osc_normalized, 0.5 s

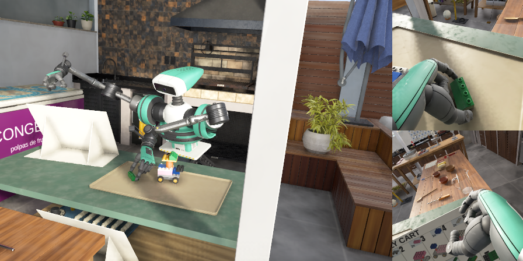R 580 -421 339, 20 80 -57, 97 -25 -1, 22, tips 16 21 106, 17 73 107, 6 44 74, -10 40 66, -22 39 59. L 597 134 21, 44 -26 -86, -49 -87 1, 47, tips 16 -4 124, 15 -90 125, 6 -44 65, -10 -42 57, -22 -41 52. Base. Camera 1533 996 568, -83 -49 -25, -53 85 7

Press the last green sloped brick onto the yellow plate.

[0.000, 0.000, 0.000, 0.000, 0.000, 0.000, 0.53, 0.000, 0.000, 0.000, 0.000, 0.000, 0.000, 0.000, 0.000, 0.000, 0.000, 0.000, 0.000, 0.000, 0.000, 0.000, 0.000, 0.002, 0.117, 0.011, 0.027, -0.125, -0.01, 0.000, -0.008, 0.000, -0.001, 0.010, 0.000, 0.000, -0.001, 0.031, 0.001, 0.013, 0.042, 0.002, 0.012, 0.046, 0.000, 0.000, 0.000]
